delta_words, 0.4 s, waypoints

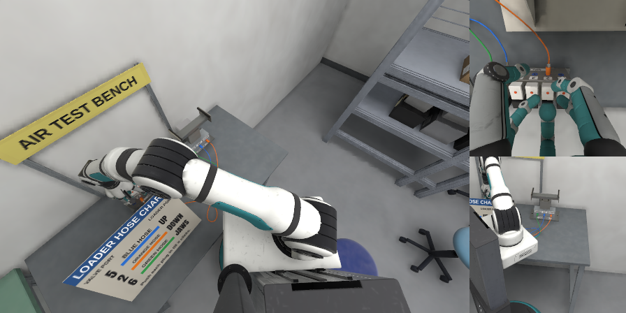R -470 791 249, -5 100 4, -100 -5 6, 54, tips 0 -59 146, 22 -7 147, 14 20 147, 12 -17 93, -21 -7 146. Base. Camera 1796, 0 87 48, 100 0 0

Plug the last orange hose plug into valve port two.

R right 23 up 94 near 10 ccw 3 close 1t500500500i500500500m500501500r500500501l500500500 B500500500
